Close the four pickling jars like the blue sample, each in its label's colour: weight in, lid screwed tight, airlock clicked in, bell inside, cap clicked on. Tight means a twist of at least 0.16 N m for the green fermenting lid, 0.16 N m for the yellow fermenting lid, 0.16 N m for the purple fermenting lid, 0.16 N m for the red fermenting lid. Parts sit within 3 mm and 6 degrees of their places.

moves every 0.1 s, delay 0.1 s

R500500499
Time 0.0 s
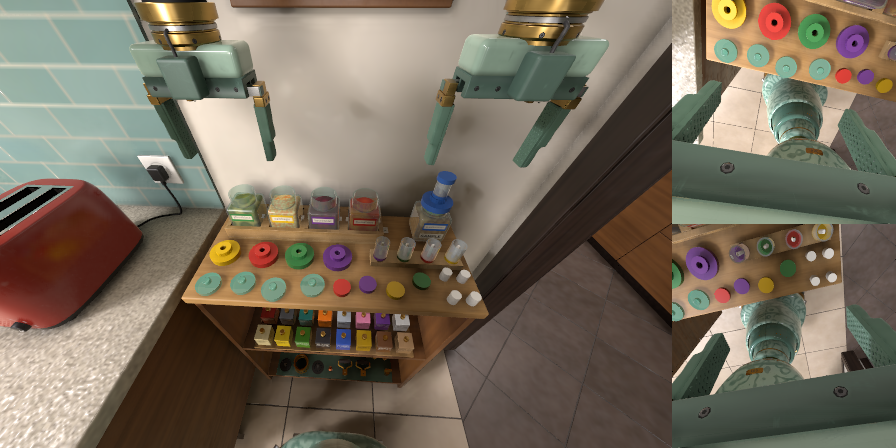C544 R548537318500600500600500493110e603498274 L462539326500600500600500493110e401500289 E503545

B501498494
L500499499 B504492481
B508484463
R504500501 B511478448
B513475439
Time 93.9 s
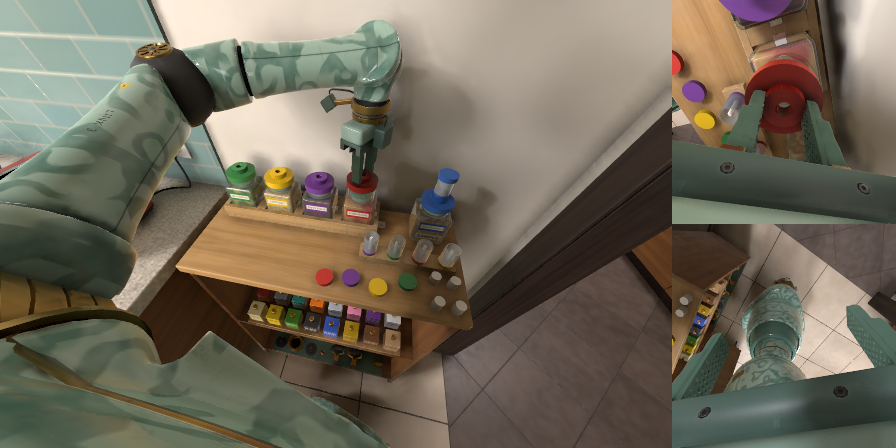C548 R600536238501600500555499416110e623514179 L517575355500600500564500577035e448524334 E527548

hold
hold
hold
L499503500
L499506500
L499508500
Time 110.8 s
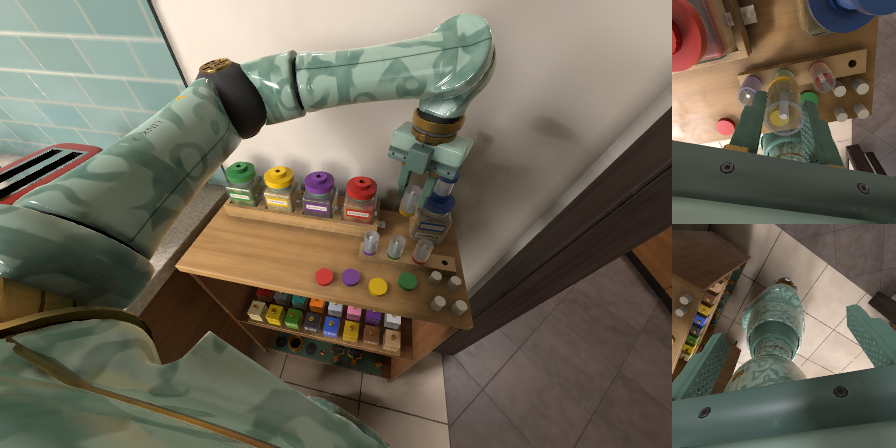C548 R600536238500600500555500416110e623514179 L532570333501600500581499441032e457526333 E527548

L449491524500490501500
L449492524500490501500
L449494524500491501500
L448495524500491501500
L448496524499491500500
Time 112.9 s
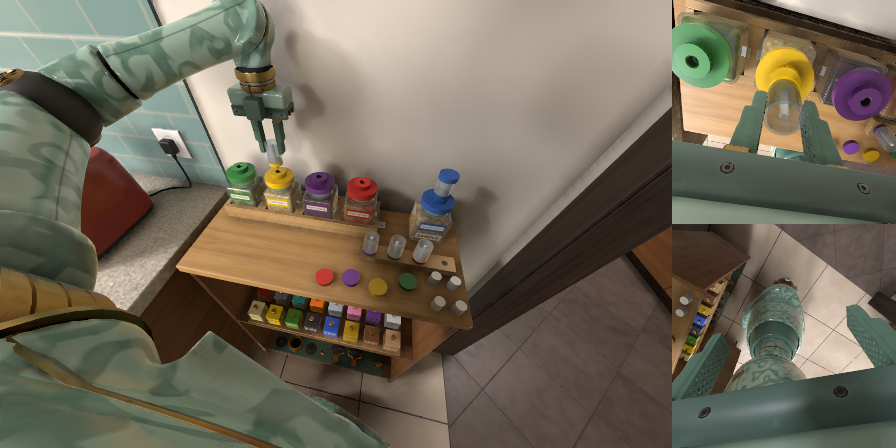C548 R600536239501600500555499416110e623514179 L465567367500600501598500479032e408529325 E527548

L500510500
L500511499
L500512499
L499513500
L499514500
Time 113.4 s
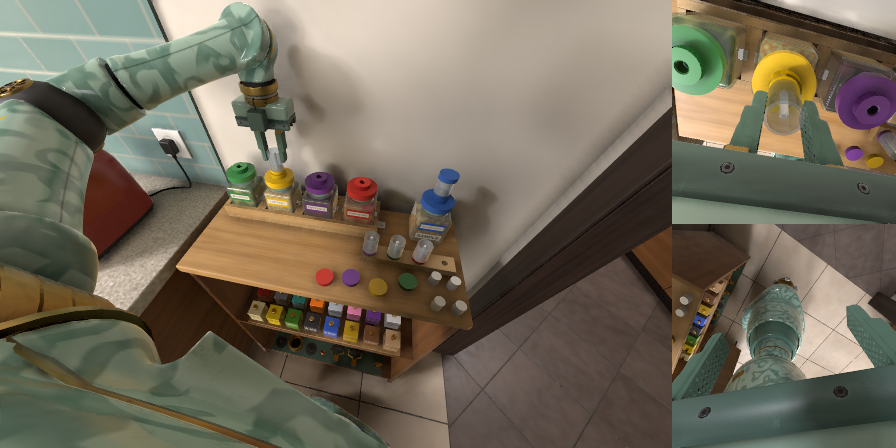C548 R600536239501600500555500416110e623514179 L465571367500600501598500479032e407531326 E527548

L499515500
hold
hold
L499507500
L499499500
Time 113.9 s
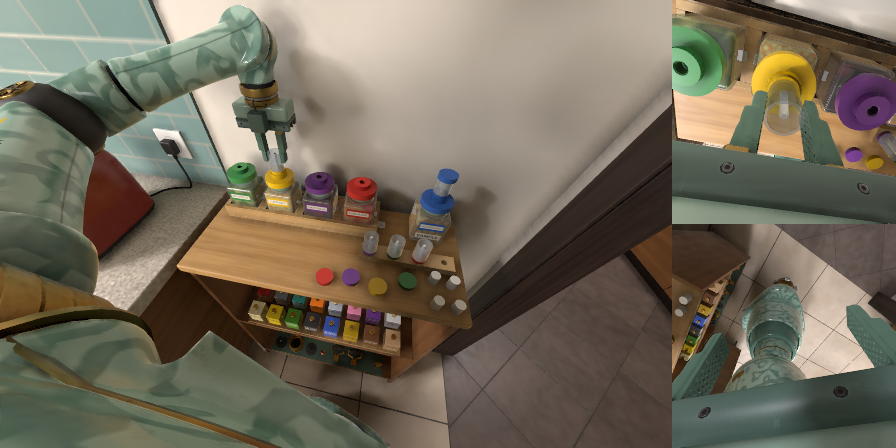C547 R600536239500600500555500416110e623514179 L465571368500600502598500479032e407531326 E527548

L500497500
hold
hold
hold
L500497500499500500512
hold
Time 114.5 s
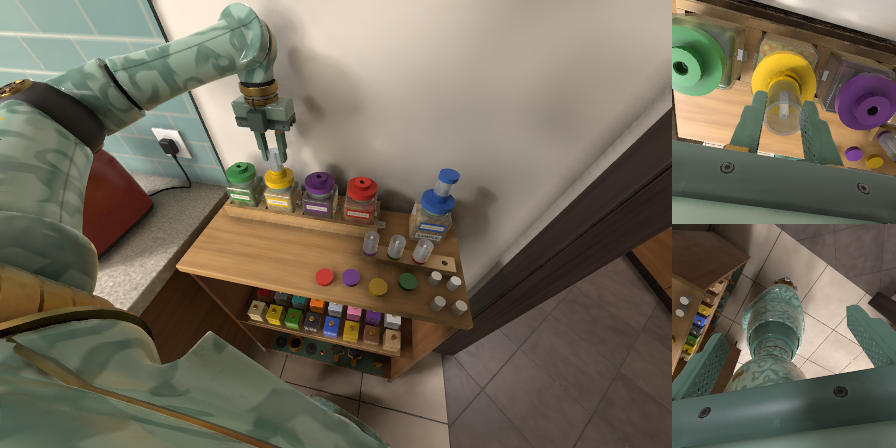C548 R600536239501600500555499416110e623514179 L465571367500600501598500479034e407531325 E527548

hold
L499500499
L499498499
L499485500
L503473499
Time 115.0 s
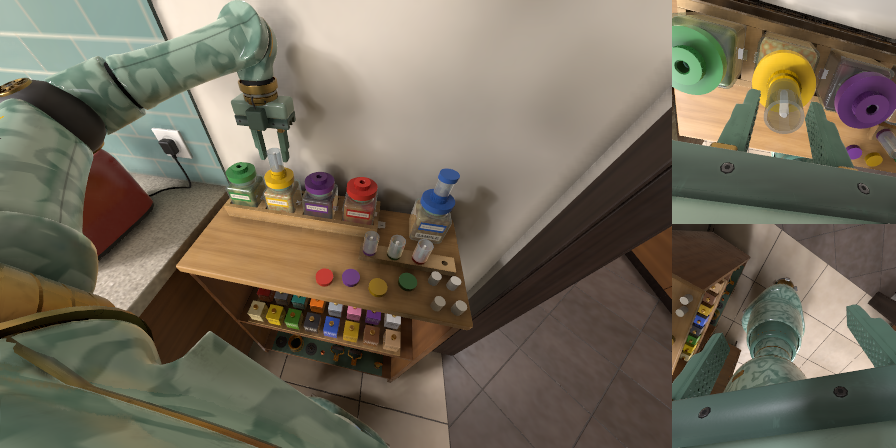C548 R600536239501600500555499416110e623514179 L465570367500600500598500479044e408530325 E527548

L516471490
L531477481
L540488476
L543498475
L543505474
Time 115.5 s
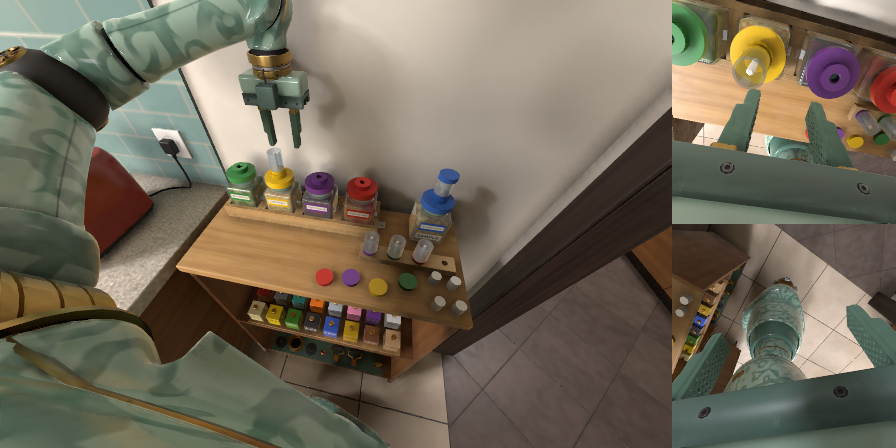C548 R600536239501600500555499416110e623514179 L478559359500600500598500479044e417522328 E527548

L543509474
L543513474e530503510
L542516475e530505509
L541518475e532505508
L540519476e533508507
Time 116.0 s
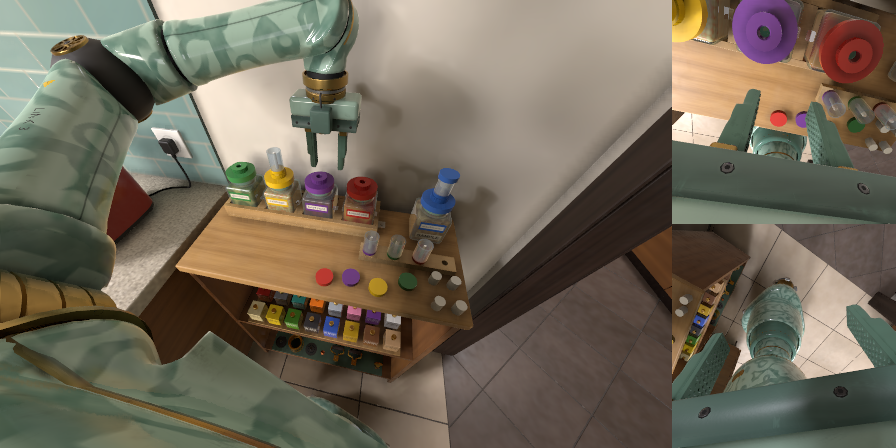C548 R600536238501600500555499416110e623514179 L501565345500600500598500479044e432522333 E527548

L539522476
L539523477
L539525477
L537526477
L534526479
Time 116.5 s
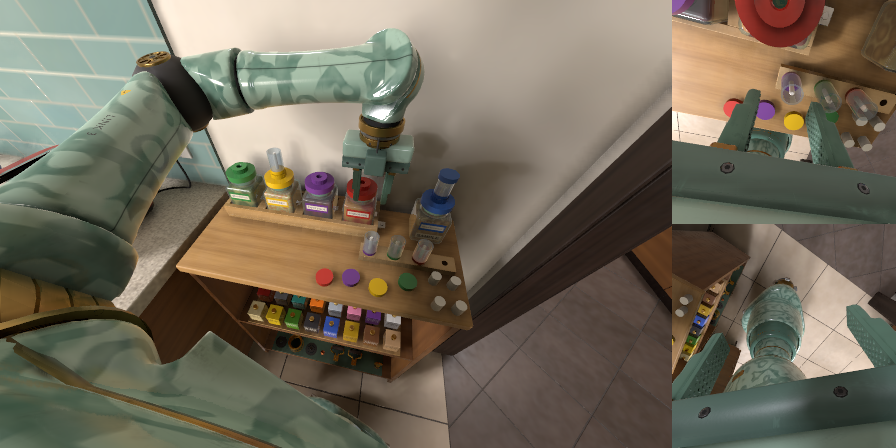C548 R600536239501600500555499416110e623514179 L522578333500600500598500479044e451528334 E527548

L530525482
L523523486
L517519490
L509511495
L502503498
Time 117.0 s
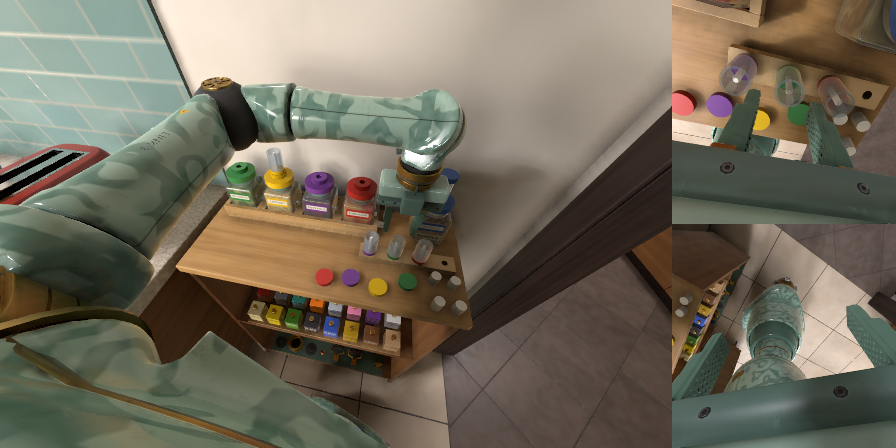C548 R600536238501600500555499416110e623514179 L535590325500600500598500478044e463534333 E527548

hold
L499499500
L500501500
L500509500
L499518500e500516500
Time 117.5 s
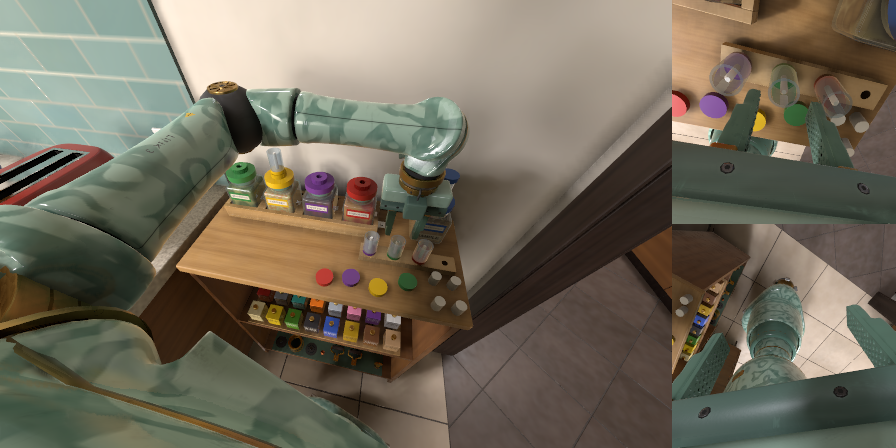C548 R600536239501600500555499416110e623514179 L535590325500600500598500479044e463534333 E527548

L499525500
L499527499
L500518499
L500507499
hold
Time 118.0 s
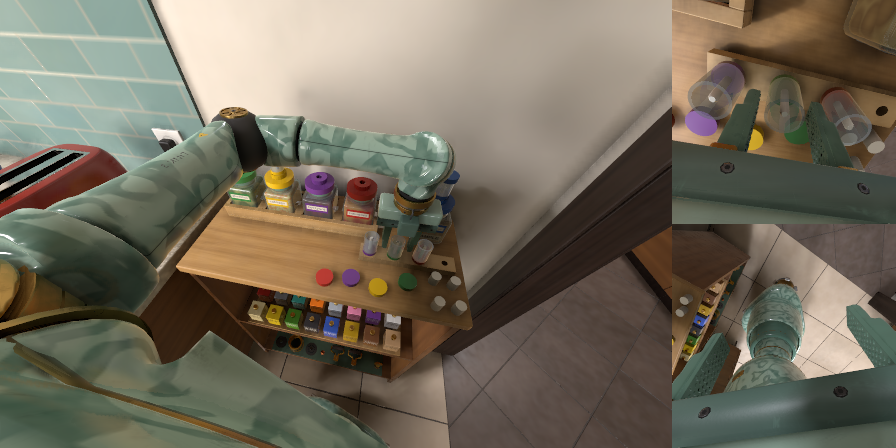C548 R600536239501600500555499416110e623514179 L535601325500600500598500479044e463543333 E527548

hold
L499499500500500500481
hold
hold
hold
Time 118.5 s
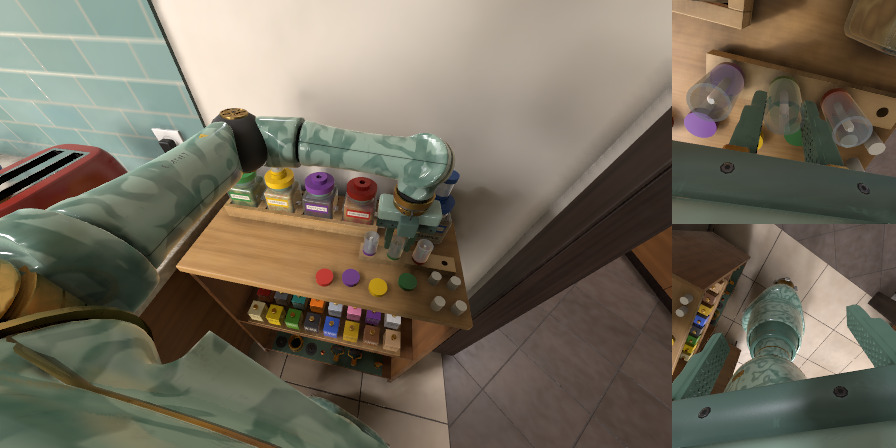C548 R600536239501600500555499416110e623514179 L535602325500600500598500479032e463543333 E527548

L500498500
L500489500
L499478500
L494468500
L488462501
L477460504
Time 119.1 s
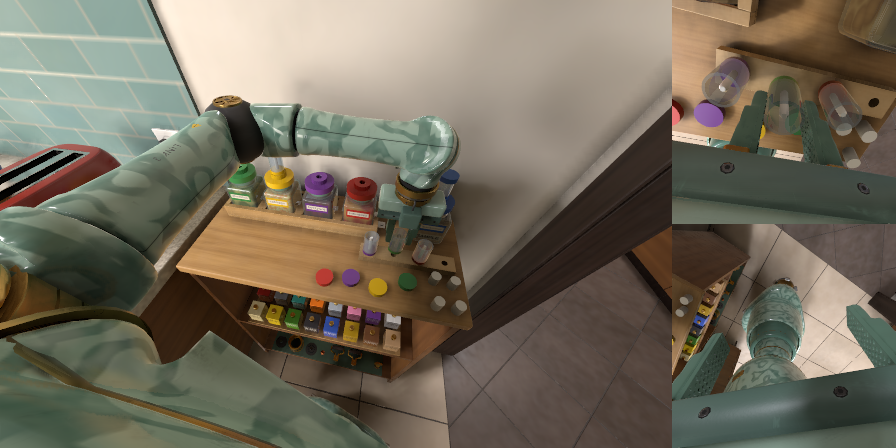C548 R600536239501600500555499416110e623514179 L534594325501600500598499479032e462537333 E527548

L469462506
L462466508e465480501
L458470509e461484499
L455474510e457487497
L453476511e456488494
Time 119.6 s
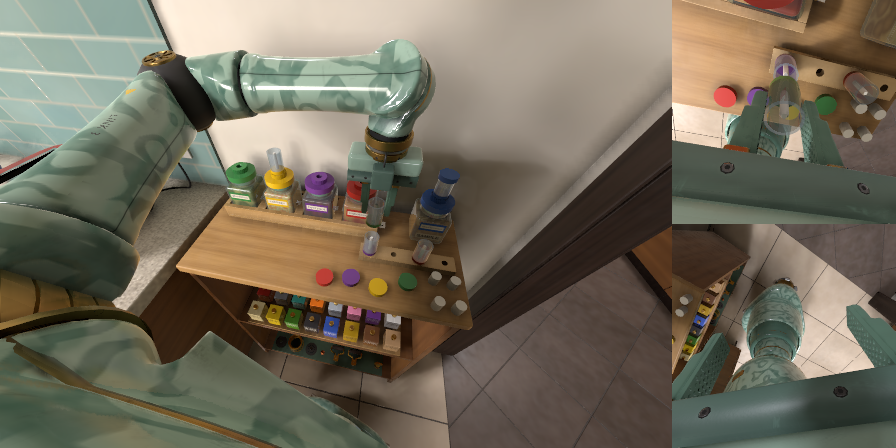C548 R600536239500600500555500416110e623514179 L515574329501600500598499478032e440524334 E527548

L452480513e456492492
L453482514e457495490
L452486515e457499488
L452487517e461501487
L451490519
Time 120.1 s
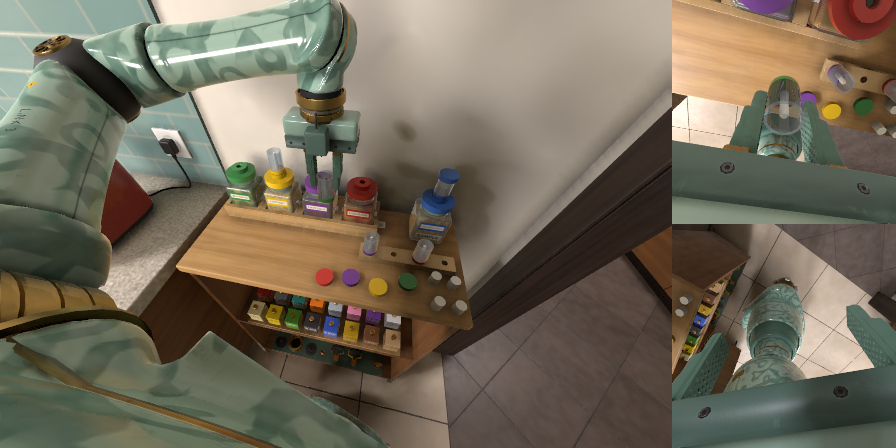C548 R600536239500600500555500416110e623514179 L490564337501600500598499478032e417522328 E527548

L452492520
L452494522
L453496524
L454498526
L455501528
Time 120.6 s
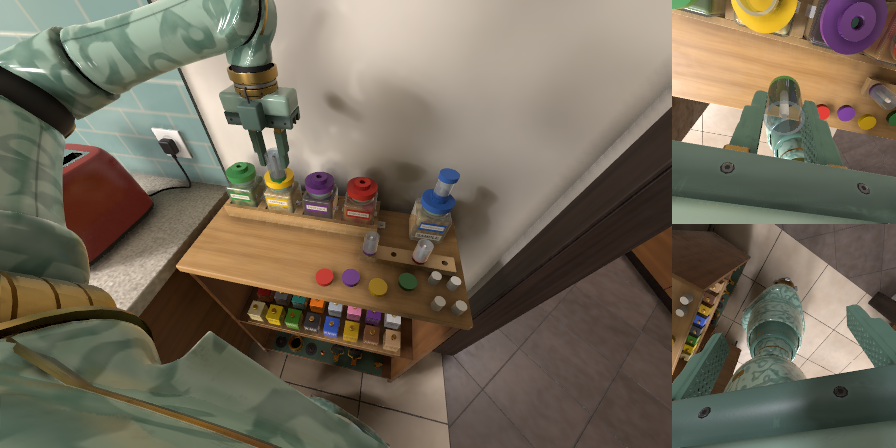C548 R600536238500600500555500416110e623514179 L466560348501600500598499478032e400525320 E527548

L457504530
L459505532
L463507533
L469509532
L476510528
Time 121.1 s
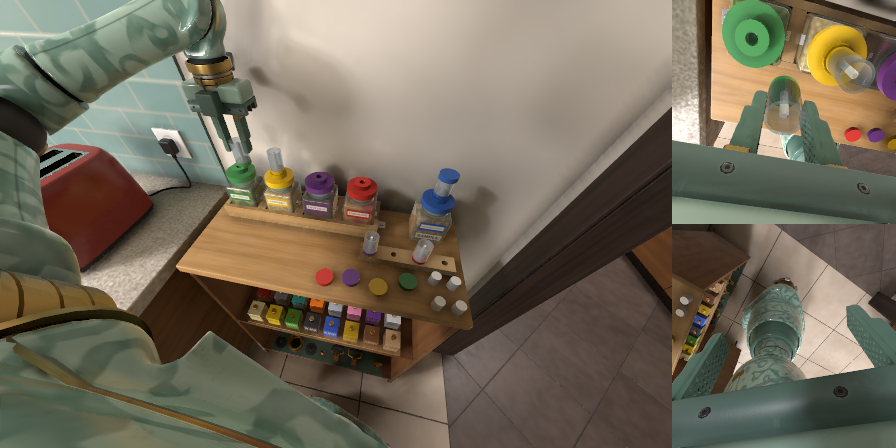C548 R600536238501600500555500416110e623514179 L445563365501600500598499478032e395529317 E527548

L483508522
L491505512
L497501504
hold
hold
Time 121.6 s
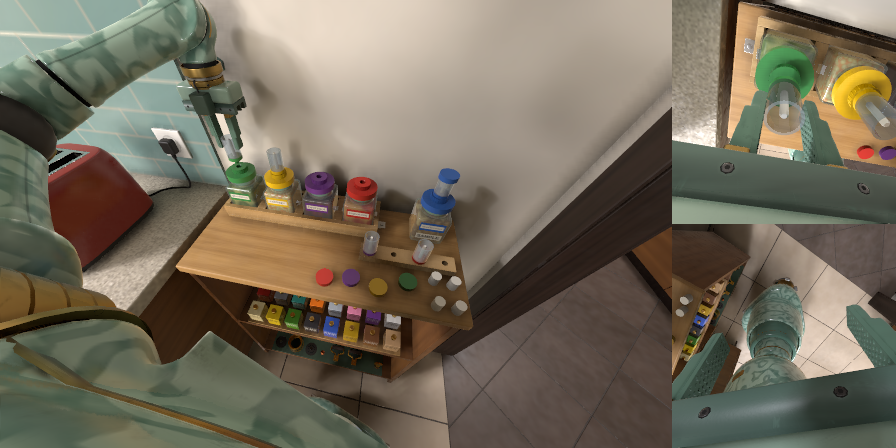C548 R600536238501600500555499416110e623514179 L439566372500600500598500479032e396530318 E527548

L500504500
L501507500
L501509500
L500510499
L500511499
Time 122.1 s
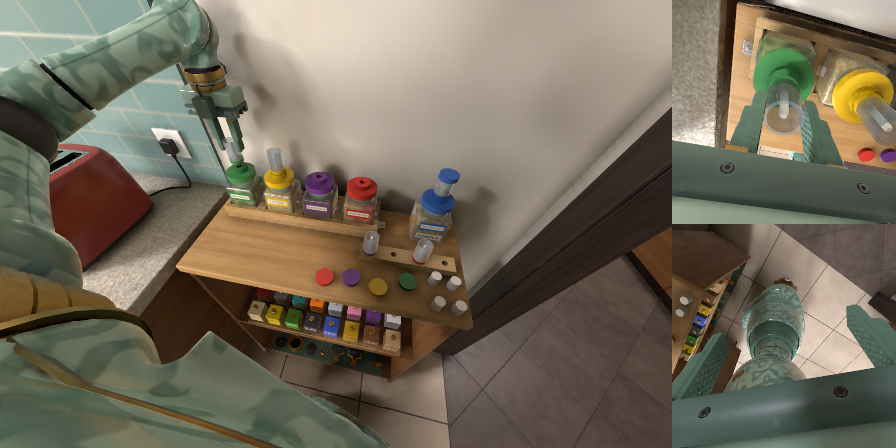C548 R600536238501600500555499416110e623514179 L439568373500600500598500478032e396531318 E527548

L499512500
L500513500
L500515500
L500516500
hold
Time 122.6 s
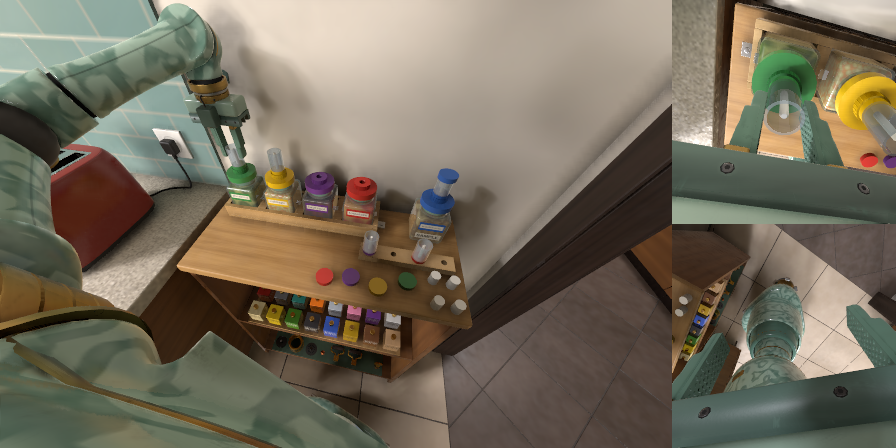C547 R600536239501600500555500416110e623514180 L439572373500600501598500479032e395533318 E527548

hold
L499506500
L499499500
L500497500
hold
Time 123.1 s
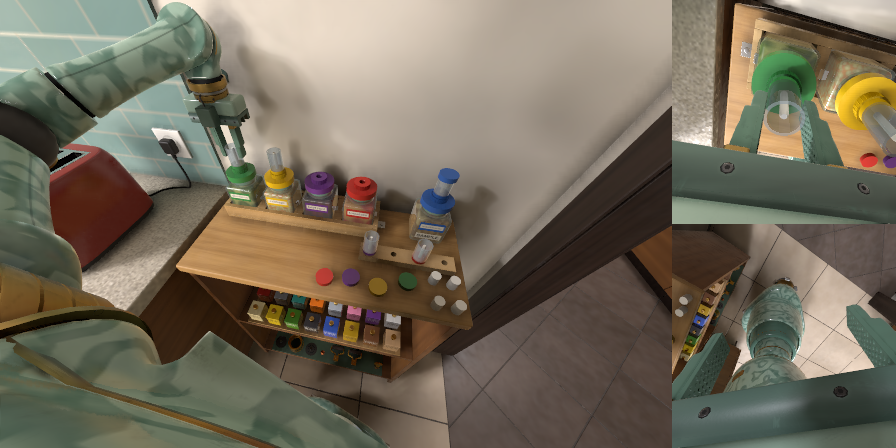C548 R600536238501600500555499416110e623514179 L439571372500600501598500479032e395533317 E527548

hold
hold
L500497500500500500512
hold
hold
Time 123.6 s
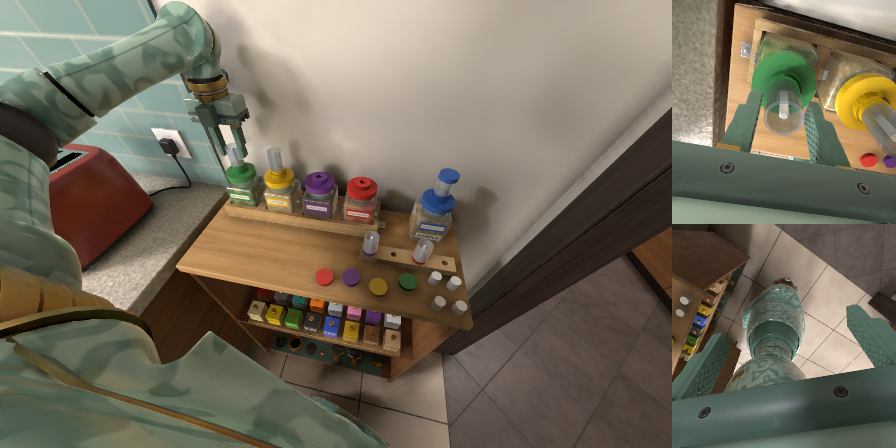C548 R600536238501600500555499416110e623514179 L439571373501600501598500479044e395533317 E527548

hold
L500498499
L500486499
L503473498
L516471491
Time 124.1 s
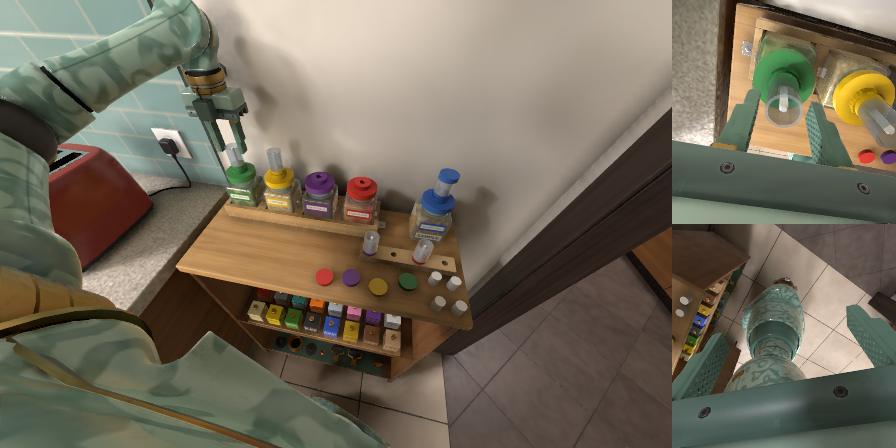C548 R600536238501600500555499416110e623514179 L440567372500600501598500479044e396532317 E527548

L531478483
L541487478
L544496476
L545503476499500500500
L544506476
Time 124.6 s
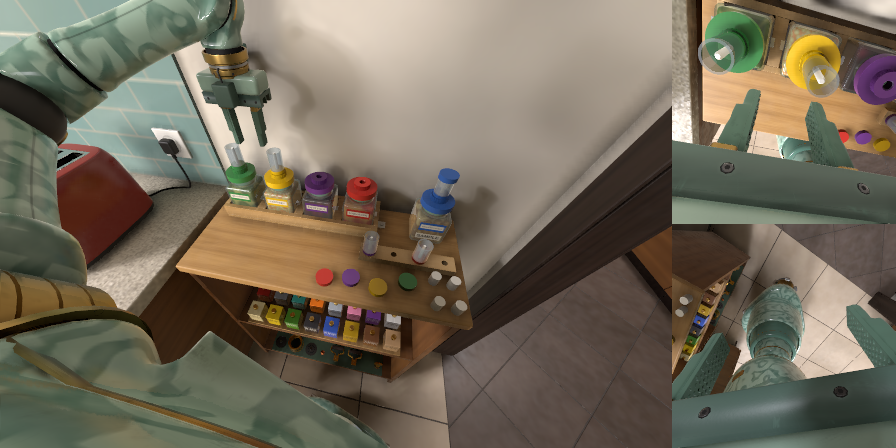C548 R600536238501600500555499416110e623514179 L460559361500600501598500479044e403526322 E527548

L544509476
L543512476
L543514476
L542516477
L542518477
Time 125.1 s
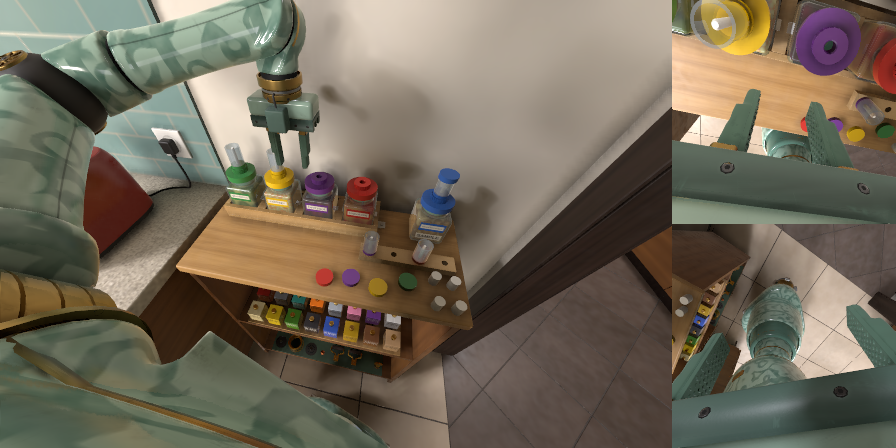C548 R600536238501600500555499416110e623514179 L483566349500600500598500479044e415525328 E527548

L542519477
L541520478e533510512
L540522478e535512511
L540523478
L539524479
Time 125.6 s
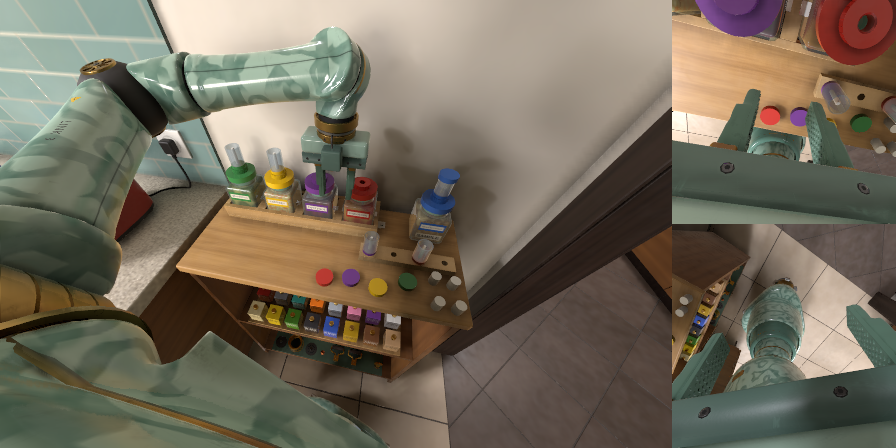C548 R600536238501600500555499416110e623514179 L505577336500600500598500479044e433528334 E527548

L536524481
L532523483
L525521486
L518517490
L509510495
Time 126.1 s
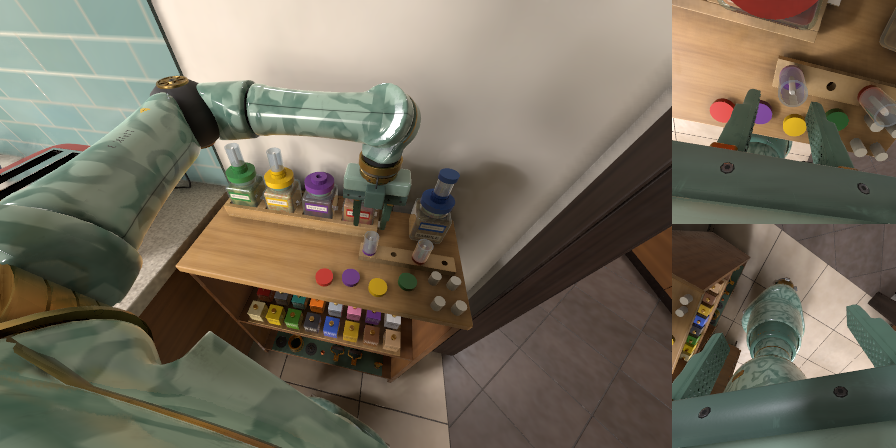C548 R600536238501600500555499416110e623514179 L520589328500600500598500479044e448534335 E527548

hold
hold
hold
L500508500
L500518500
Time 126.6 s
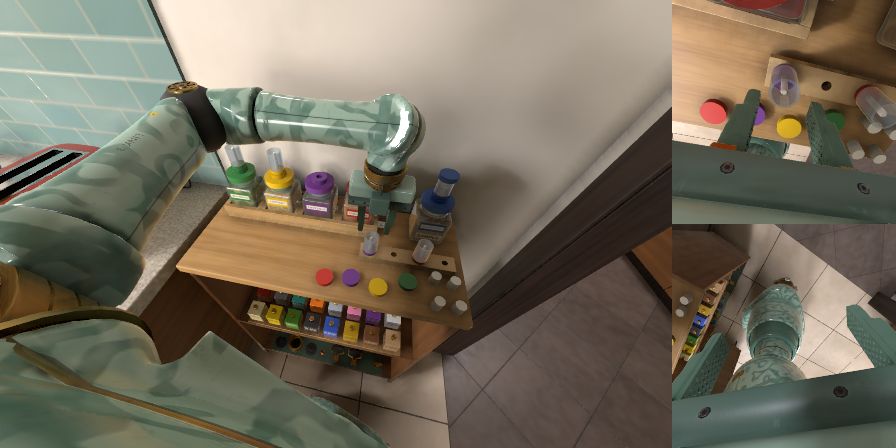C548 R600536238501600500555500416110e623514179 L521591328500600500598500479044e448535335 E527548

L500526499
L499528499
L499518499
L500506500
L500500500
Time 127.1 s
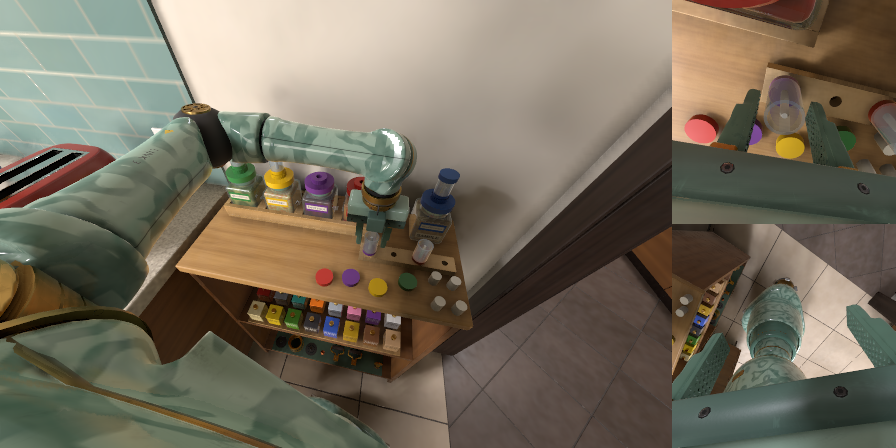C548 R600536238501600500555500416110e623514179 L521601328500600500598500479044e449542335 E527548

hold
L500499500500500500481
L500499500
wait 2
L499498499500500500493
L500489499
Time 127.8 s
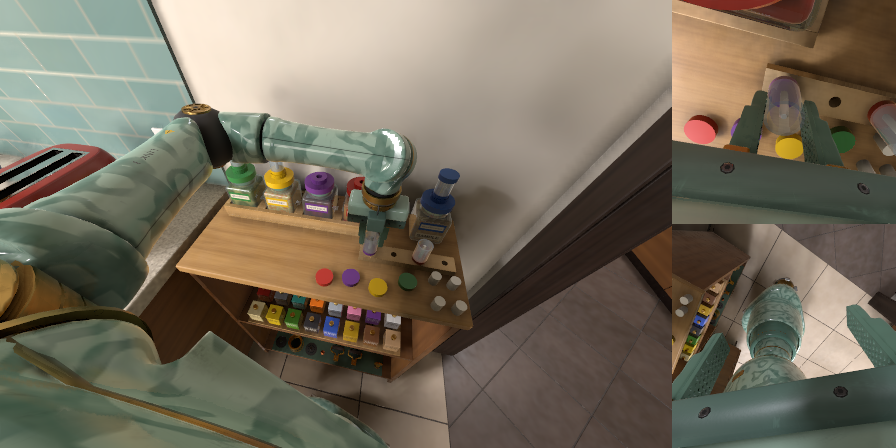C548 R600536238501600500555499416110e623514179 L521601328500600500598500479032e449542335 E527548

L499478501
L495468505e496483500
L490462510
L483460517
L478461524
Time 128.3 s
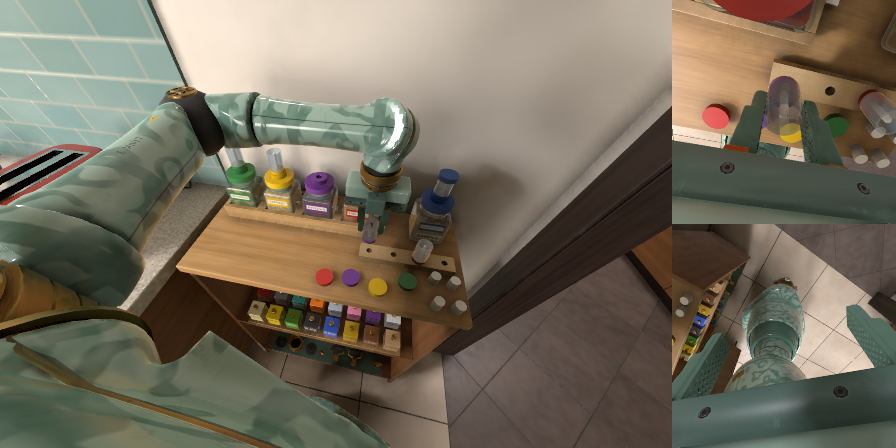C548 R600536239501600500555499416110e623514179 L518587331500600500598500478032e444532335 E527548

L474464528
L471466531
L469469533
L469474533
L470481533
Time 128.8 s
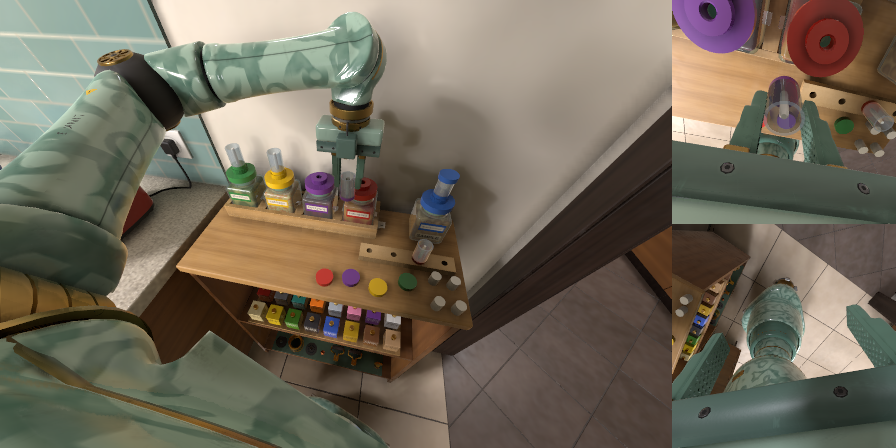C548 R600536239501600500555500416110e623514179 L503569347501600500598499478032e432524333 E527548

L471488531e484503497
L475496526e487506498
L480502520
L489502512
hold
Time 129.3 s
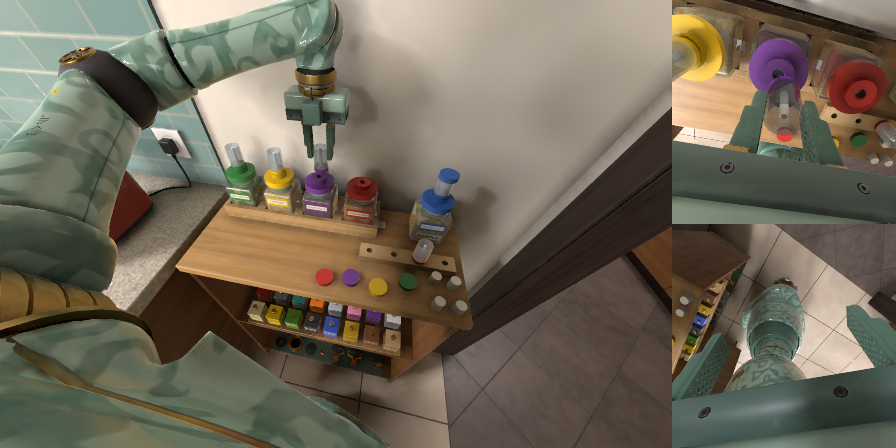C548 R600536238501600500555499416110e623514179 L491565361500600500598500478032e426525332 E527548

hold
L500500499
hold
hold
L500503499
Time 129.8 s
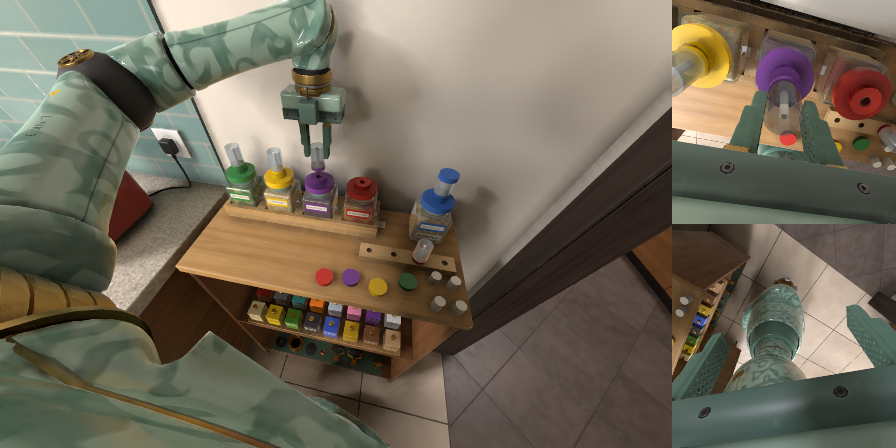C548 R600536238501600500555499416110e623514179 L490565361500600500598500478032e426525332 E527548

L500507499
L500510499
L500510500
L500511499
L500512499
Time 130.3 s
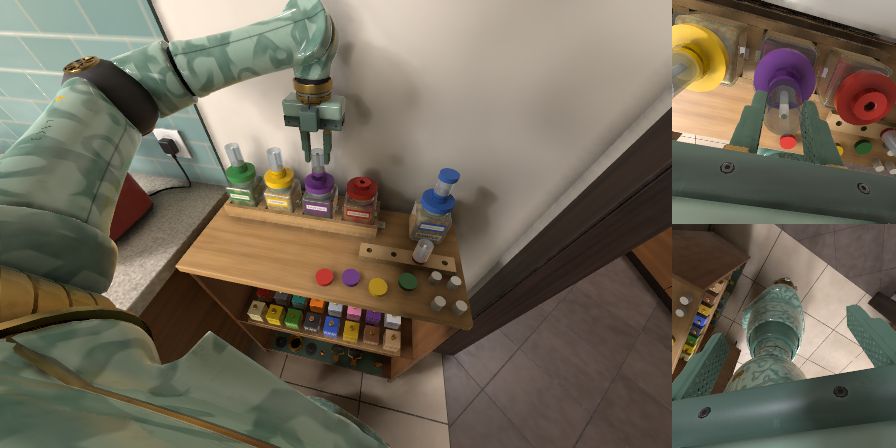C548 R600536238501600500555499416110e623514179 L491570361500600500598500479032e425528332 E527548

L500513500
L499516500
L499516500
L499516500
hold
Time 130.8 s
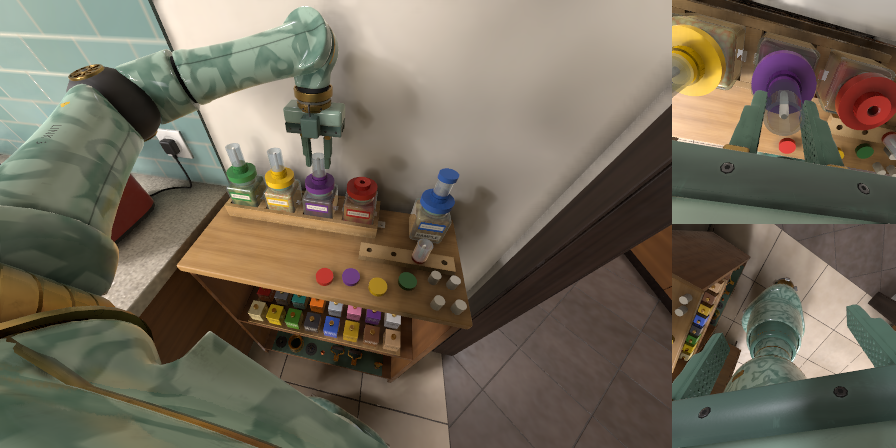C547 R600536239501600500555500416110e623514180 L491572362501600501598500478032e425529333 E527548

hold
L499507500
L499499500
L500498500
L500497499
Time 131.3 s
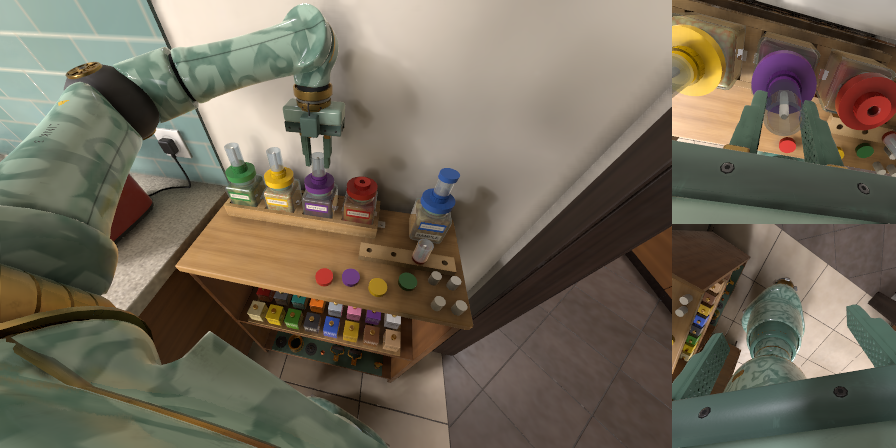C548 R600536238500600500555499416110e623514179 L491571361501600501598500478032e425528332 E527548

hold
hold
L499497499500500500512
hold
hold
L500501500
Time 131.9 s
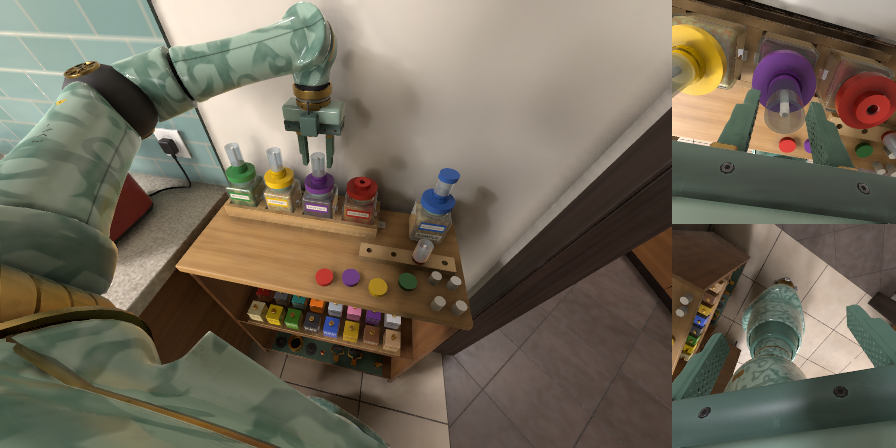C548 R600536238501600500555500416110e623514179 L491571361501600501598500478044e425528332 E527548

L500493500
L500478500
L508470494
L523474484
L535483477
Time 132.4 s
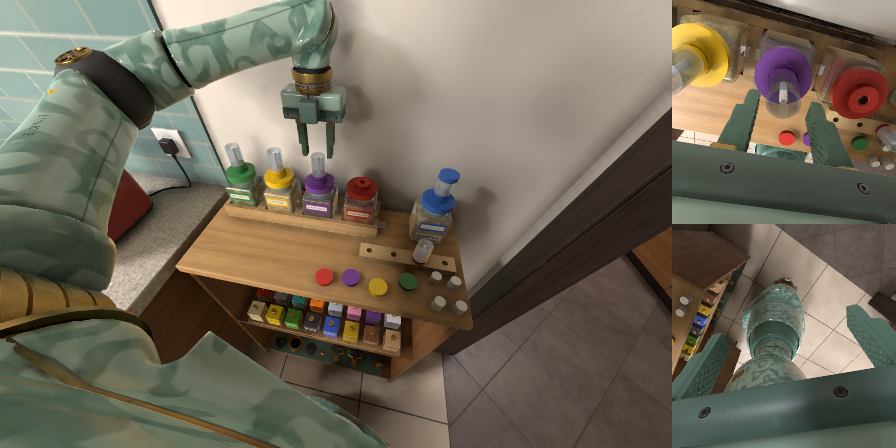C548 R600536238501600500555499416110e624514179 L492563360501600501598499478044e427524332 E527548

L541494473
L542505471e532499504
L542511471
L541516472
L540519473
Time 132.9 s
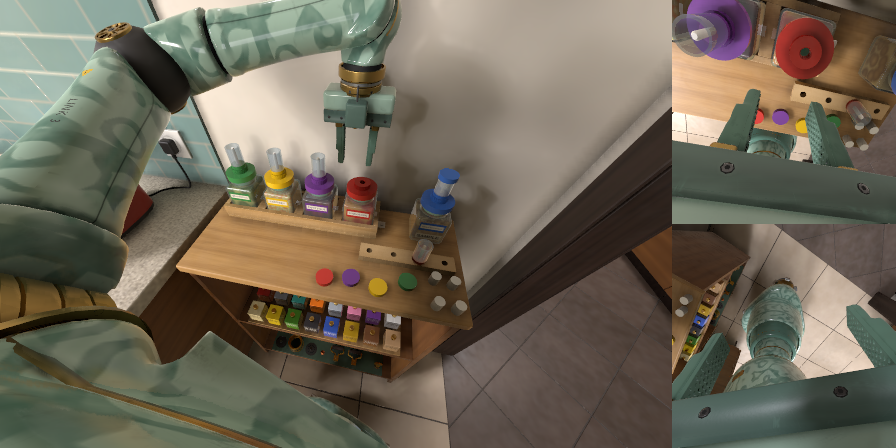C548 R600536239501600500555499416110e623514179 L512562346500600501598500478044e442519333 E527548

L539522474
L537524475
L536526475
L536528475e536518496
L534529477e533521495
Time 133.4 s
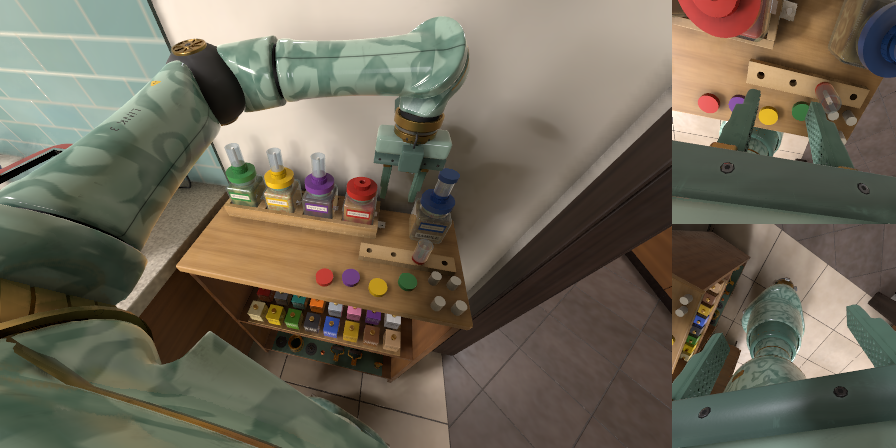C548 R600536239501600500555499416110e623514179 L535575331500600501598500478044e464526332 E527548

L531529479
L525526483
L519522487
L511516492
hold
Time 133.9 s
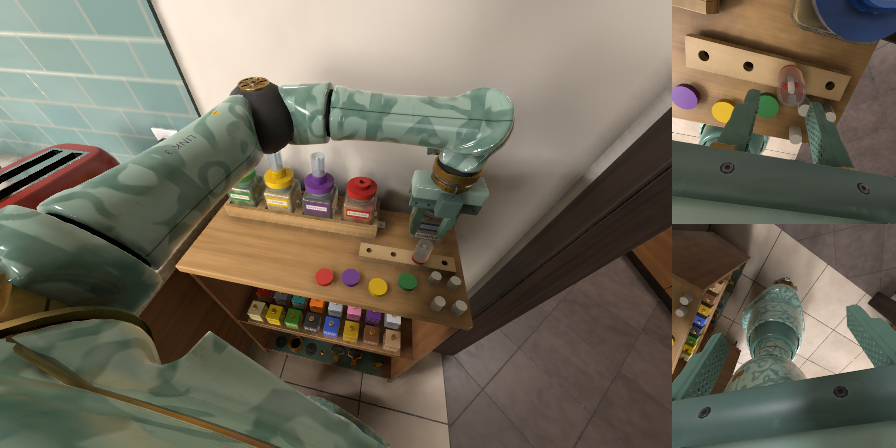C548 R600536238501600500555499416110e623514179 L548589322500600500598500478044e476533328 E527548

L501502500
hold
hold
L499508500
L499518500
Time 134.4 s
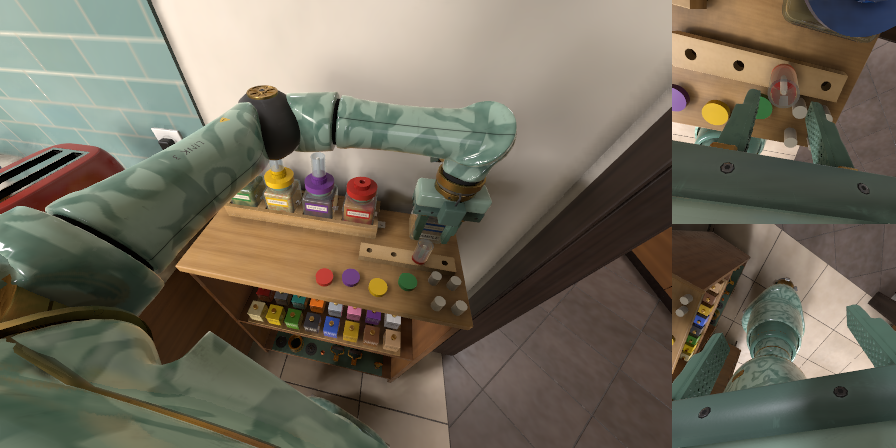C548 R600536238501600500555500416110e623514179 L549590321500600501598500478044e477535328 E527548

L500526500
L500527499
L500518499
hold
hold
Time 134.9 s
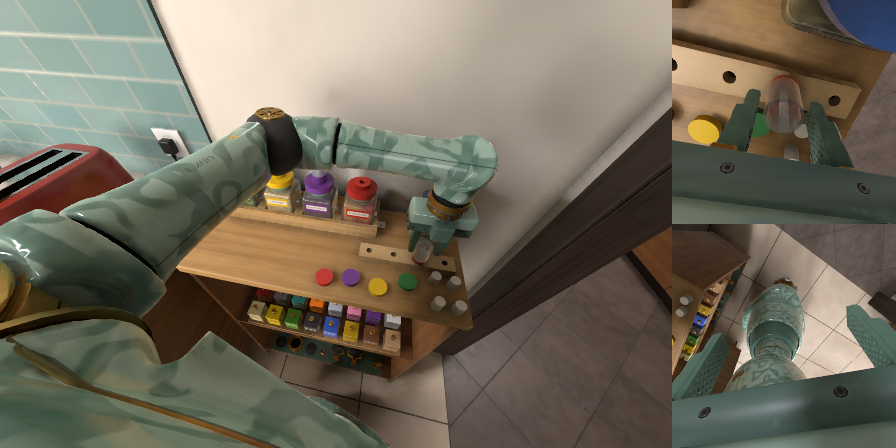C548 R600536238500600500555499416110e623514179 L549601321500600500598500478044e477541328 E527548

hold
L499499500500500500481
hold
hold
L500500500
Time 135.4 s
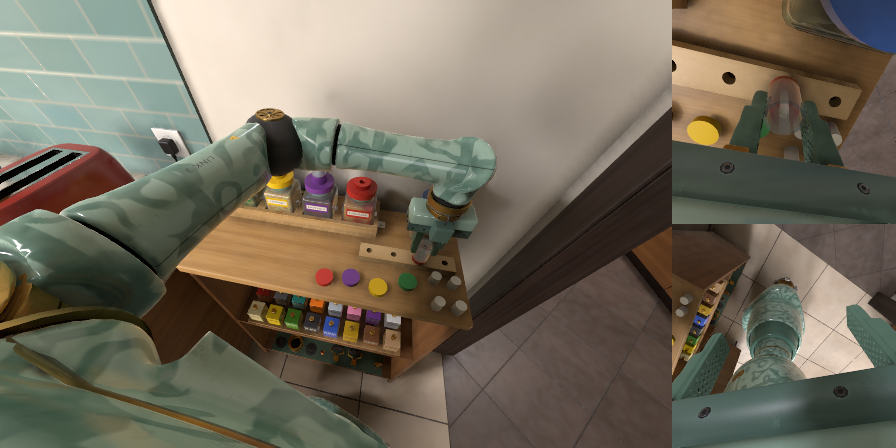C548 R600536238501600500555499416110e623514179 L549601321500600500598500478032e477541328 E527548

L500494500
L500484500500500500493
L496473503
L490466510
L482464517
L476463524
